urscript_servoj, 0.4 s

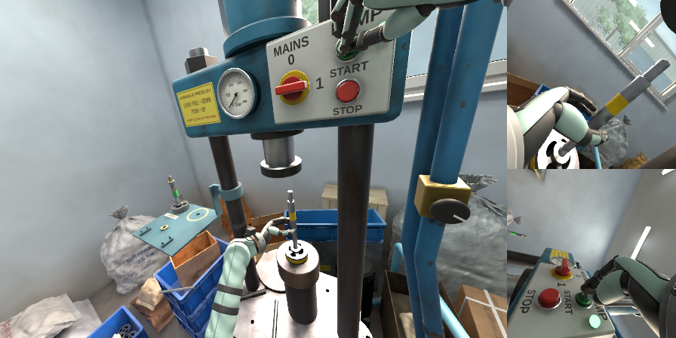R joints 110 30 -26 94 87 -51 -19, 457 139 1366, 68 70 -22, -52 68 52, 0, tips 11 34 103, 18 39 104, 4 41 105. L joints 24 13 31 108 74 -58 68, 593 339 914, 63 -78 0, -78 -62 7, 38, tips 13 -13 104, 18 -64 105, 3 -65 105. Torso joints 158. Base. Head 43 10. Camera 193 65 1311, 66 67 -33, 66 -73 -16
servoj([1.9277, 0.5161, -0.4552, 1.6435, 1.5105, -0.8924, -0.3372]) # right
rq_move(255) # right
set_thumb([0.011, 0.034, 0.103]) # right
set_index([0.018, 0.039, 0.104]) # right
set_middle([0.004, 0.041, 0.105]) # right
servoj([0.4212, 0.2347, 0.5470, 1.8878, 1.2946, -1.0083, 1.1787]) # left
rq_move(134) # left
set_thumb([0.013, -0.013, 0.104]) # left
set_index([0.018, -0.064, 0.105]) # left
set_middle([0.003, -0.065, 0.105]) # left
set_torso([0.158])
set_base([0.000, 0.000, 0.0000])
set_head([0.7543, 0.1678])

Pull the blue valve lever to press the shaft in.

servoj([1.9369, 0.5435, -0.4582, 1.7293, 1.4642, -0.9201, -0.2157]) # right
set_thumb([0.017, 0.067, 0.084]) # right
set_index([0.015, 0.019, 0.092]) # right
set_middle([0.005, 0.030, 0.098]) # right
servoj([0.4192, 0.2349, 0.5478, 1.8924, 1.2956, -1.0094, 1.1809]) # left
rq_move(133) # left
set_thumb([0.012, -0.014, 0.104]) # left
set_base([0.000, 0.000, -0.0001])
set_head([0.7516, 0.1699])
